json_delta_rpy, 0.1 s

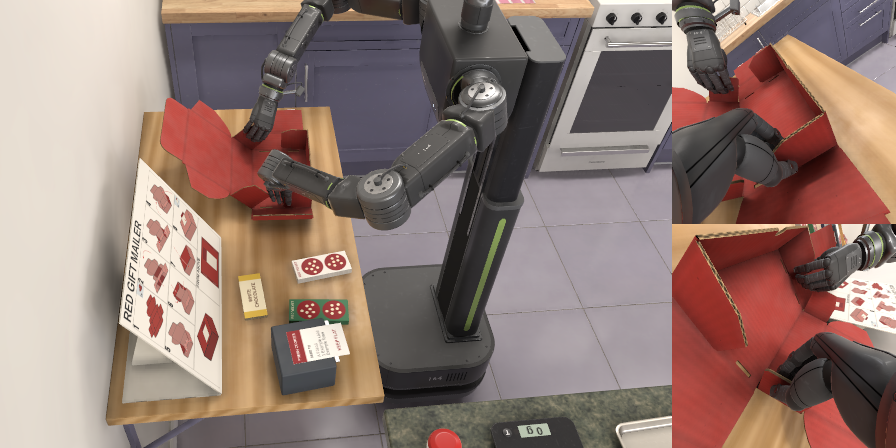R 547 -114 52, 41 -15 -90, 10 99 -12, 0, tips 13 31 104, 18 42 104, 4 43 106, -11 43 102, -24 41 92. L 478 111 31, -14 7 -99, -6 100 8, 0, tips 13 -31 104, 18 -42 105, 3 -43 105, -10 -39 101, -23 -40 92. Base. Camera 564 1305 1200, -12 -68 -72, -99 12 5

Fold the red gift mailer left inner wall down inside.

{"right": {"position": {"x": -2.0, "y": 0.3, "z": -1.0}, "rotation": {"roll": -0.1, "pitch": -2.1, "yaw": 0.0}}}
